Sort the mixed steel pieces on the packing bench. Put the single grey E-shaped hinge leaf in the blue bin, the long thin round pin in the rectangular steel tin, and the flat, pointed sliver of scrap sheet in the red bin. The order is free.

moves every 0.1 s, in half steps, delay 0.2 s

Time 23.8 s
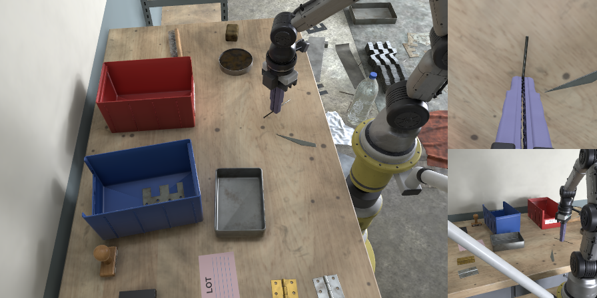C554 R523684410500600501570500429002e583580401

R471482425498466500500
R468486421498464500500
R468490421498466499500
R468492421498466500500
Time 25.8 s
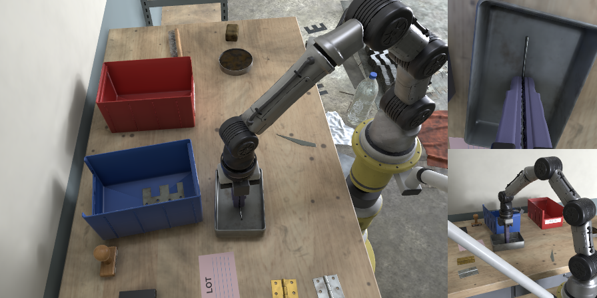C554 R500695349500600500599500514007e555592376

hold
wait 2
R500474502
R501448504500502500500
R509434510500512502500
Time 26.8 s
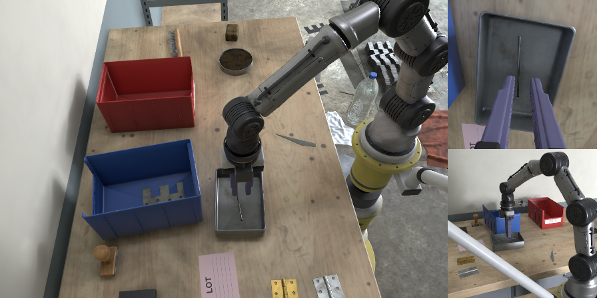C554 R503680353499600500600501499018e563586381

R530496532500538498500
R528500532500538500500
R528502530500536500500
R530502532500536500500
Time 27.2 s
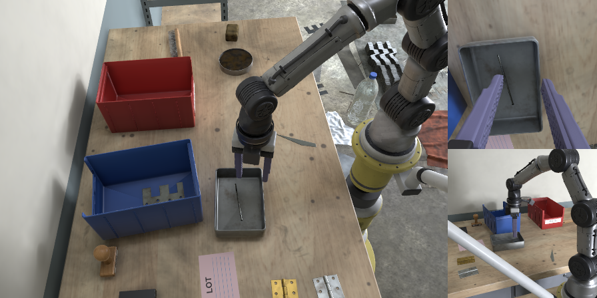C554 R510678360500600500596500471046e570583386

R530502532500536500500
R530504530500536500500
R530504532502536500500
R528502532502536500500
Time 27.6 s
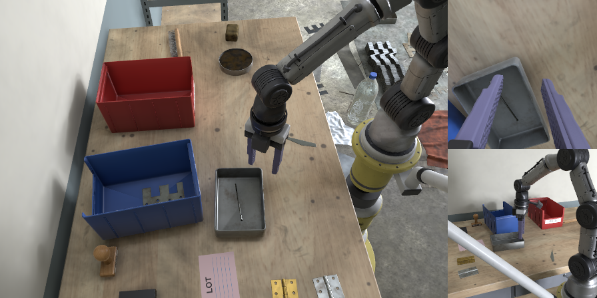C554 R516679367500600500584500446046e576581390

R528500530500536500500
R528502532500536500500
R530504532500536498500
R530502532500536498500
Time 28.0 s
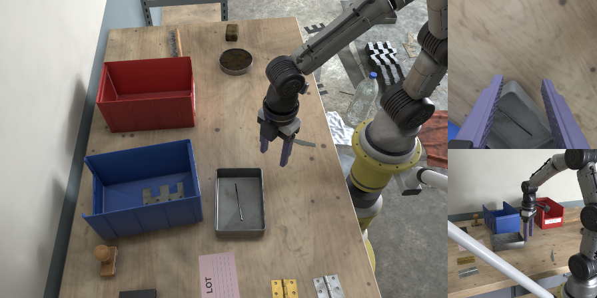C554 R522679373499600500568500427046e583579393

R528502530500536500500
R528504530500538500500
R528504530502536500500
R528506530502536500500
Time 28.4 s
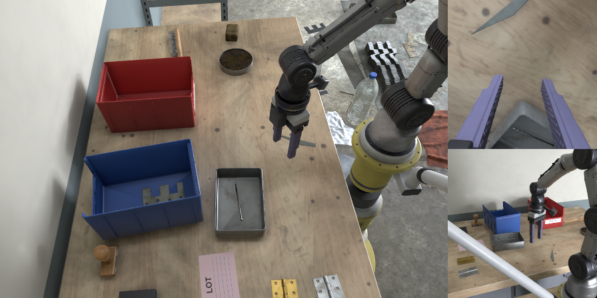C554 R528680380500600500545500411046e589578396

R526508529500536500500
R525512527500536500500
R525514525500536500500
R522516523500536500500
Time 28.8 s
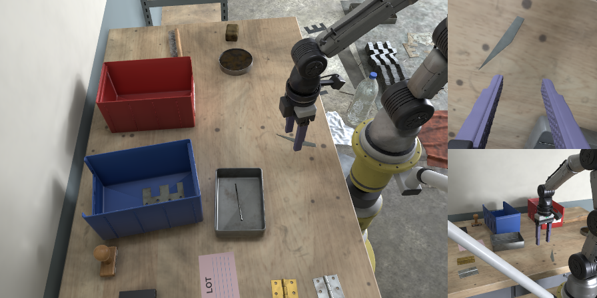C554 R534682386500600500519500402046e595578397

R517518520500536500500
R517524519502536500500
R517526519502536500500
R514526515500532500500e490498500
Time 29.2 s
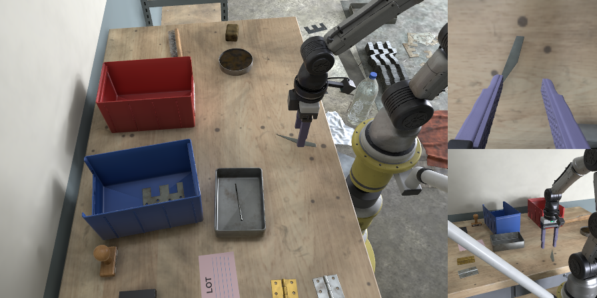C554 R539686391500600500491500400046e596579398

R509524510500526500500
R505516505500516500500
hold
hold
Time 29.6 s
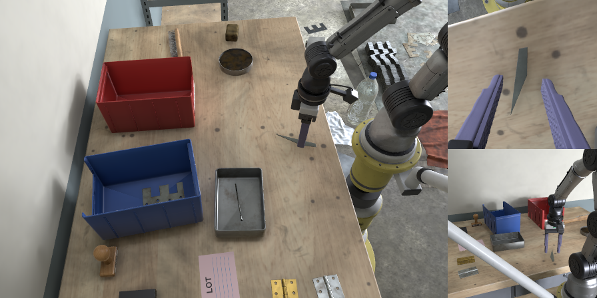C554 R541691394500600500468500405046e595579398

hold
R498510499
R498520499
R498522500
R500518500
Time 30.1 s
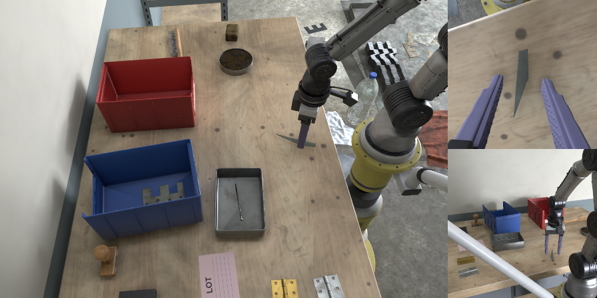C554 R541693394500600500468500405046e593579398

R500514500
R500508500
R500504500
hold
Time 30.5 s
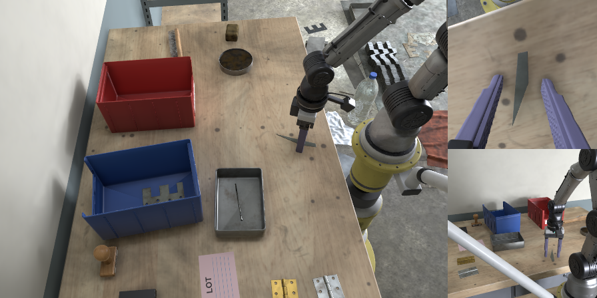C554 R541696394500600500468500405046e590580397

hold
R500502500500500500460
R500502500500500500460
R500502500500500500461
hold
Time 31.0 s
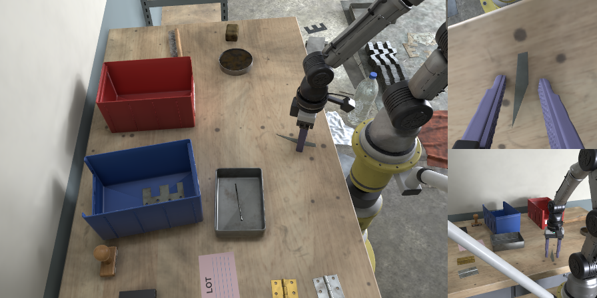C554 R541696394500600500468500405018e590580397

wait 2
R500498500
R500488500
R500470500
R500452500
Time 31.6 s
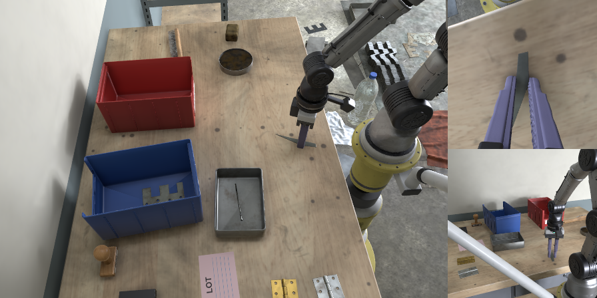C554 R541695394500600500468500405015e591579398

R500456500
R500478500
hold
hold
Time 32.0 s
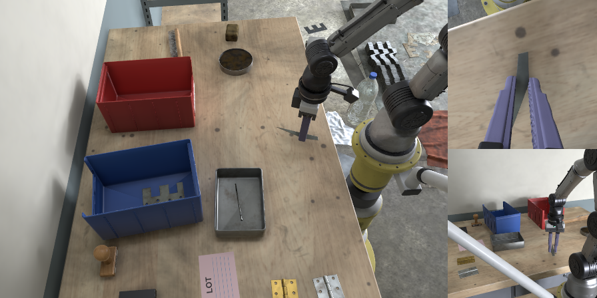C554 R541688394500600500468500405015e597578398

R481482507500498500500
R462460513500494500500
R443446520500490500500
R428438524500488500500
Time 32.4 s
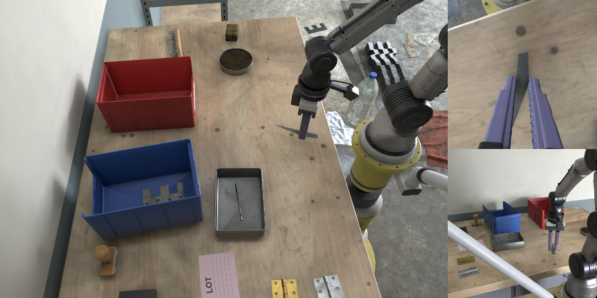C554 R537683396500600500470500405015e596578398

R418436528500490500500
R416438529500490500500
R414444529502488501500
R413450532502488501500
